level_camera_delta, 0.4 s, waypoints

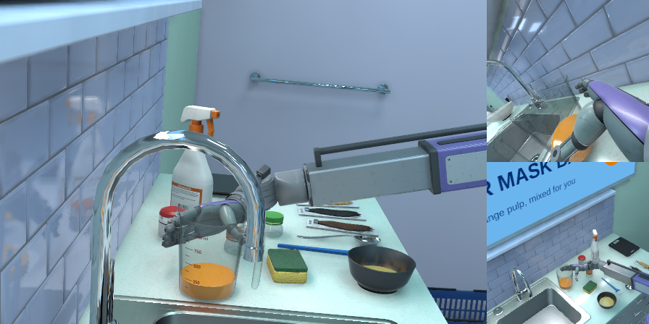R -20 444 1109, 9 31 -95, -99 -8 -12, 93, tips 15 -32 109, 21 126 103, 4 128 106, -13 127 105, -31 120 82. Camera 1436, 2 25 97, 100 -9 0

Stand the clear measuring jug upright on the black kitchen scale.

R502504481500500500500t500504503i500495505m500496504r500497502l501497503
